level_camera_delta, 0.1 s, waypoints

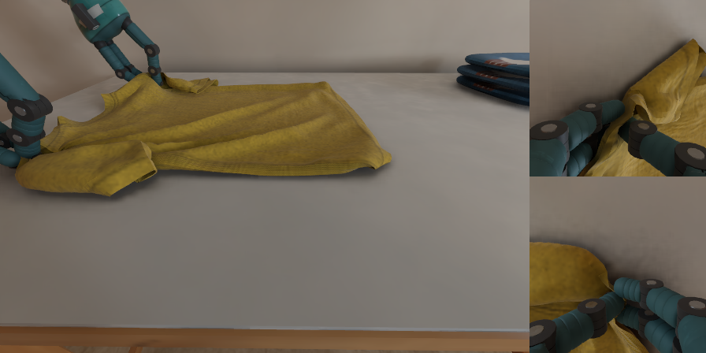R -245 107 189, 10 99 -1, -99 10 2, 0, tips 0 -4 141, 12 5 144, -12 4 145. L -221 103 454, 48 88 4, 88 -48 -4, 0, tips 0 5 145, 12 -3 147, -12 -6 148. Base. Head 0 37. Camera 930, 0 60 80, 100 0 0

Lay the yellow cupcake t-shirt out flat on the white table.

R500500500t500520487i500481490m500483490 L488502502t500470480i500524485m500527484 B500500500 E500495
